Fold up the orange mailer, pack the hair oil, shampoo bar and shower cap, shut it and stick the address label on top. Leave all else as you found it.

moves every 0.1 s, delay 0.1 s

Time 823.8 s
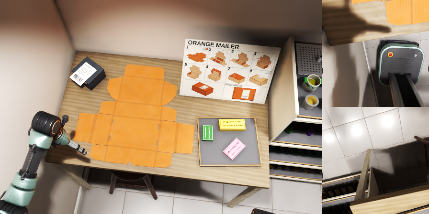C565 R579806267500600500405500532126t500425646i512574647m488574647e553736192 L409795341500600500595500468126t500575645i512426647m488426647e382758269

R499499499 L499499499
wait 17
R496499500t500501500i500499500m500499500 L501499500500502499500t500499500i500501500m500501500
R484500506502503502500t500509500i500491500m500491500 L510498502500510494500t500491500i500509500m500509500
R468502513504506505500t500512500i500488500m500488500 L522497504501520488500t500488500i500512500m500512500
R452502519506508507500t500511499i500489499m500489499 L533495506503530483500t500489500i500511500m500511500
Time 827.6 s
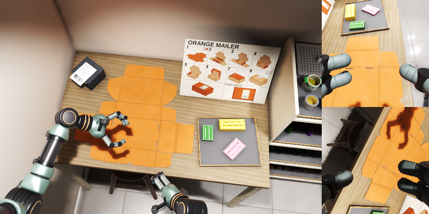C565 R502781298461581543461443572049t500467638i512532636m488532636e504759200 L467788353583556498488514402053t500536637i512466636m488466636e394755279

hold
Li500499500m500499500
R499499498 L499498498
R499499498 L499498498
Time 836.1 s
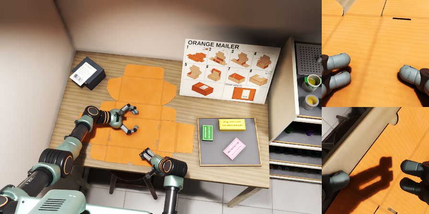C565 R488843338452582533446444563058t500461635i512536636m488536636e506789242 L473846391582555516510514401055t500536634i512464636m488464636e411769318

R502494507
R501492507t500503500 L498515495m500499502
R501489507t500505499 Lm500499502
R501486508
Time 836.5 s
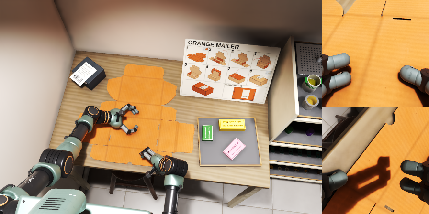C565 R488840339452581533446443562061t500458637i512536636m488536636e506789242 L473846391582555516510514401055t500537633i512464636m488464635e411770318

R502484511t500507498
R502483514
R502484513500500500500t500501499 Lt500504503
R502485516499501501500
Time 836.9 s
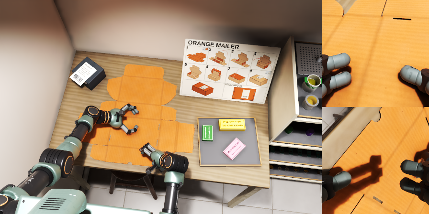C565 R489834342452581534446443562055t500464636i512536636m488536636e506789245 L473846391582555516510514402055t500537633i512464636m488465635e411770318

R503486521497504503500t500498500 Lt500503503m500498502
R504489526494508505500
R504493529492510507500 Lt500503503
R504496532491512509500 Lm500498503
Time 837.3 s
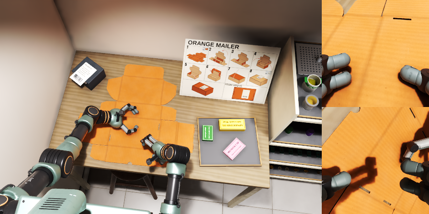C565 R490828350451581533453443567056t500463636i512536636m488536636e508790253 L473846391582555516510514402055t500537633i512464636m488465635e411770318

R505501534490513509500 Lm500497503
R505506533489513509500 Lt500502503
R505510531490512508500
R505513527491511507500
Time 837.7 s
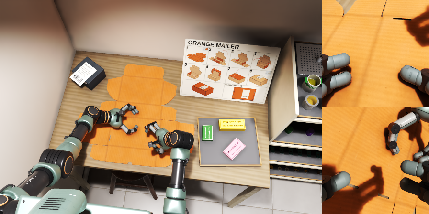C565 R491827363447579531473450582056t500463636i512536636m488536636e513789267 L473846391582555516510514402055t500537633i512464636m488465636e411770318

R503514521492510506500
R502514517493509505500
R502511512495506504500 Lt500501502m500496502
R502506507
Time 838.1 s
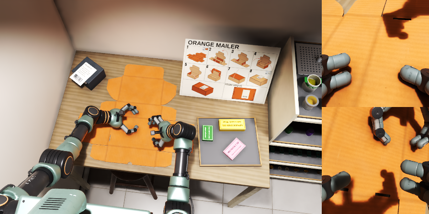C565 R492833372444577530491459591056t500463636i512536636m488536636e516786276 L473846391582555516510514402055t500537634i512464636m488465636e411770318

R501498501501499499500
R499486492505494495500
R497478485509490493500
R497477481510488493500 Lm500496503
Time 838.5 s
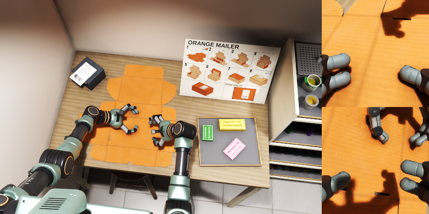C565 R492831371444578530488457590056t500463636i512536636m488536636e516787275 L473846391582555516510514402055t500536633i512464636m488464635e411770318

R497479483507490494500 Lt500501503
R498478490504494496500
R505482490503494495500
R520495475505490490500
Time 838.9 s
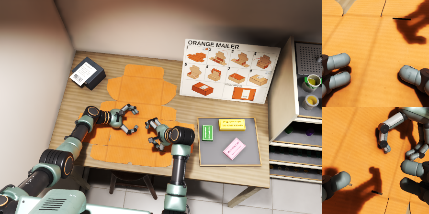C565 R491821363447579532473449581056t500463636i512536636m488536636e513789268 L473846391582555516510514402055t500536633i512464636m488464636e411770318

R530506462506486486500
R529506461506486486500
R521503471504489489500 Lt500501502
R510502487501494494500
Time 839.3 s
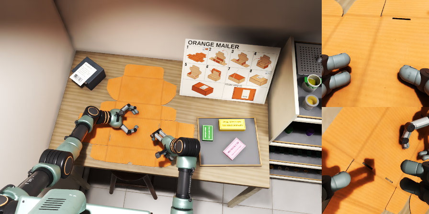C565 R502820349457585531450449570056t500463636i512536636m488536636e519790255 L473846391582555516510514402055t500536634i512464636m488464636e411770318

hold
hold
hold
Lm500497502
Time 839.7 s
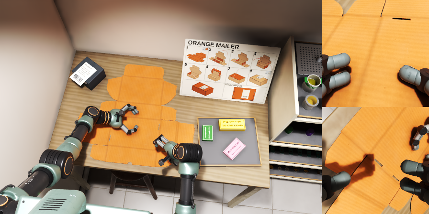C565 R504820345460586530444451566056t500463636i512536636m488536636e521790252 L473846391582555516510515402055t500536633i512464636m488464636e411770318

R500502504
R501503505
R501503505
hold
hold
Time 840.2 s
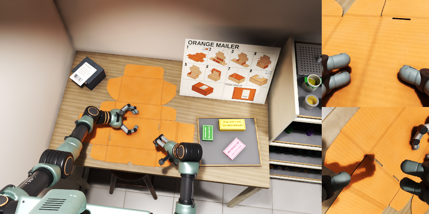C565 R504820345459586530444451566056t500463636i512536636m488536636e521790252 L473846391582555516510515402055t500536633i512464636m488463636e411770318

Lt500502502m500498502
Le499504498
Le499511492
Re502508502 Le499518488
Re502510503 Le499520487
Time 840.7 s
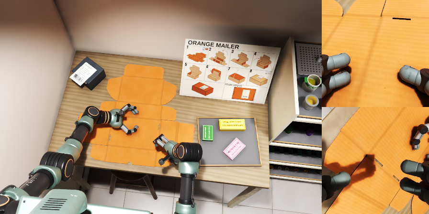C565 R504821345459586530444451567056t500463636i512536636m488536636e521791252 L473846391582555516510515402055t500536633i512464636m488464636e411772316

Re502512503 Le499521488
Re502512504 Le499519490
Re502510503 Le499515493
R500501502
